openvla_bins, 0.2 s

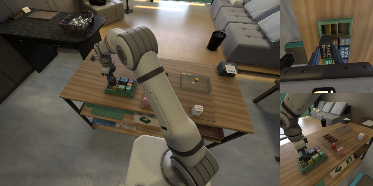R -197 -105 814, 0 58 82, 20 -80 56, 31. Base. Camera 769, 0 -57 -82

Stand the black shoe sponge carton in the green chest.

110 127 131 128 128 128 67 128 128 128
